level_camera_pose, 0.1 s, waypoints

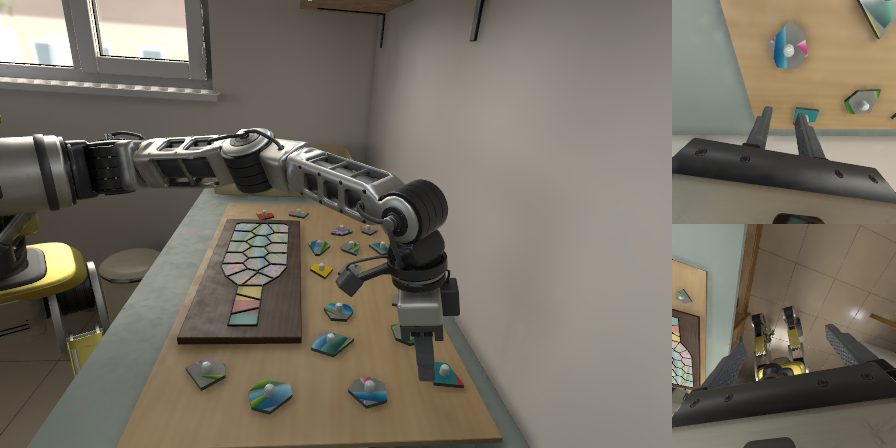R -505 100 282, 0 100 0, -80 0 -60, 110. L 142 357 401, 22 97 -4, 18 0 98, 33. Base. Camera 431, 3 39 92, 100 -7 0
R374525321500600500420500440110 L536589350522597496518500598033 B500500500

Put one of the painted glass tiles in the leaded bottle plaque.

L537588352521597493533500594033
